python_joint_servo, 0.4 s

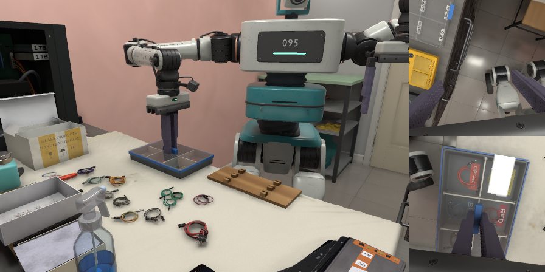R joints 78 74 -83 121 84 -88 -18, 374 -329 42, 1 0 -100, 90 -43 1, 12. L joints -20 123 35 132 120 -77 54, 314 266 181, 0 0 -100, 0 -100 0, 128. Torso joints 268. Camera 1098 -43 331, -92 -23 -31, -24 97 0
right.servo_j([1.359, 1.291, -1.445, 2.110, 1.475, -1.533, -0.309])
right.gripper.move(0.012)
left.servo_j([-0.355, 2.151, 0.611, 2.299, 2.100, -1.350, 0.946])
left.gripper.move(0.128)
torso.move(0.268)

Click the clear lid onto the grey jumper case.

right.servo_j([1.365, 1.291, -1.435, 2.114, 1.487, -1.545, -0.307])
right.gripper.move(0.000)
left.servo_j([-0.354, 2.151, 0.612, 2.298, 2.102, -1.352, 0.946])
